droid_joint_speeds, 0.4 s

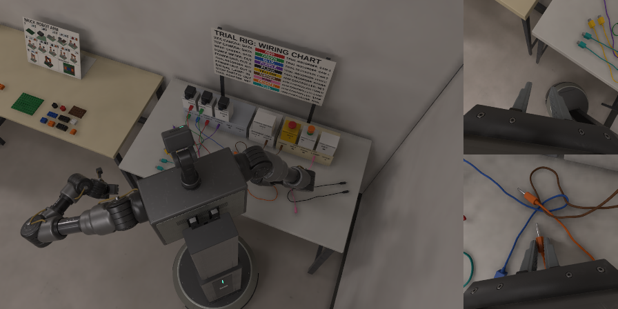R joints -12 42 -47 111 20 -58 52, 334 -319 19, 49 -9 -87, -19 -98 0, 14. L joints 36 67 -56 131 -66 -36 111, 392 342 209, 34 -16 -93, -42 -91 0, 36. Torso joints 927. Base. Camera -498 65 1874, 44 -18 -88, -39 -92 -1

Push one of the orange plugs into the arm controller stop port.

[-0.03, 0.11, 0.02, 0.19, -0.02, -0.03, -0.04, 1.00, 0.00, 0.00, 0.00, 0.00, 0.00, 0.00, 0.00, 0.67, 0.000, 0.000, 0.000, 0.000]
